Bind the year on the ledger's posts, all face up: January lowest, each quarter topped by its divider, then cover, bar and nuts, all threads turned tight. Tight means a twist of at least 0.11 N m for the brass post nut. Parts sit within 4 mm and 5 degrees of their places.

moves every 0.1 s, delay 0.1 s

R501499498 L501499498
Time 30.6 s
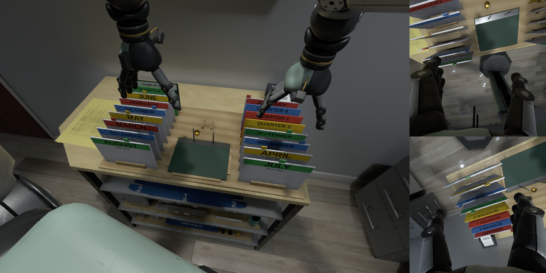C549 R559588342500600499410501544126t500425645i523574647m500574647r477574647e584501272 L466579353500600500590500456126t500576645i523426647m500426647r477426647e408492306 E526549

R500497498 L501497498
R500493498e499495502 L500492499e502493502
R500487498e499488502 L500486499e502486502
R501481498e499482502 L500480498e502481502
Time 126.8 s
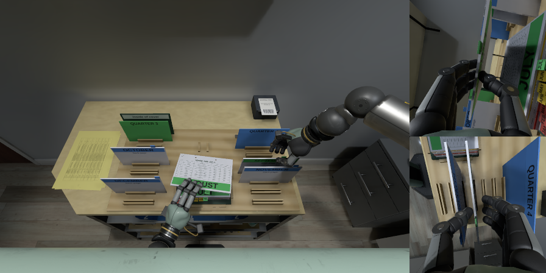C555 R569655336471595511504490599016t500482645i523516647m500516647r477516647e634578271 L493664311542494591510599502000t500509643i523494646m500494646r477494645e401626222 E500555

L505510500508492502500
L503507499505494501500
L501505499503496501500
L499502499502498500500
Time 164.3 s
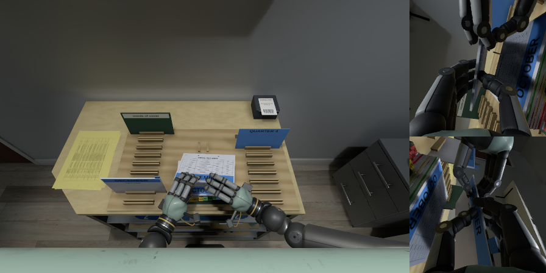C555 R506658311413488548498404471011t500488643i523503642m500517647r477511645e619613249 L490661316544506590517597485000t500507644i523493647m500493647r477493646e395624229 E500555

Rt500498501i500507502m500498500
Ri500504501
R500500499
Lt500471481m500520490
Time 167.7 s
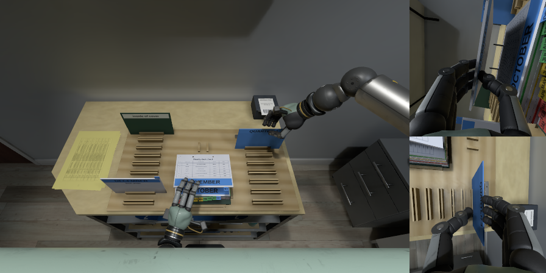C555 R567650365461590519497478597017t500482645i523516646m500517647r477516646e626576285 L490665312530493595506600505000t500507644i523493647m500493647r477492646e408630223 E500555

R502509504493505494500e485490521
R501517500e493499508
R500513498 Lt500472483m500522488r500518491
hold
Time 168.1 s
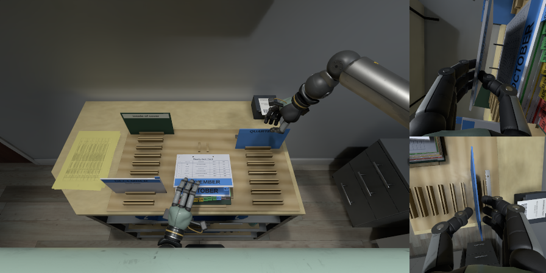C555 R570653368471595511504490599017t500482645i523516646m500517647r477516646e620573294 L490665312530493595507600505000t500507644i523493647m500493647r477492646e409630222 E500555

R499500499
hold
hold
hold
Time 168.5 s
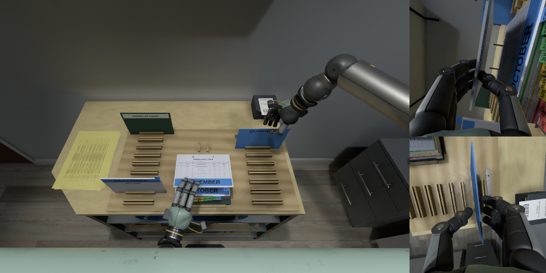C555 R569655368471595511504490599017t500482645i523516646m500517647r477516646e620573294 L490665312530493595506600505000t500508644i523493647m500493646r477492646e408630223 E500555

hold
R499498498
hold
R498499499
hold
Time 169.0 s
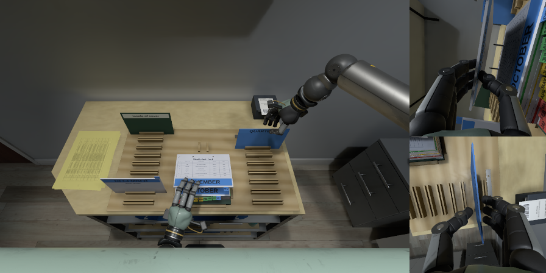C555 R569654368471595511504490599017t500482645i523516646m500517647r477516646e620573294 L490665312530493595506600505000t500508644i523493647m500493646r477492646e408630223 E500555

R499499499
L499503498502501499500
L498509496505501499500
L498511496505500499500
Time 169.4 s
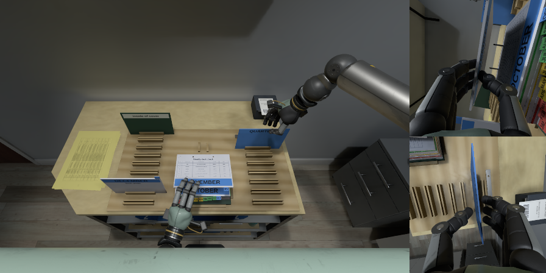C555 R569655368471595511504490599017t500482645i523516646m500517647r477516646e620573294 L490666312531492595507600506000t500508644i523493647m500493646r477492646e409630223 E500555

L499510497
L500508498
L499507499
L499505499
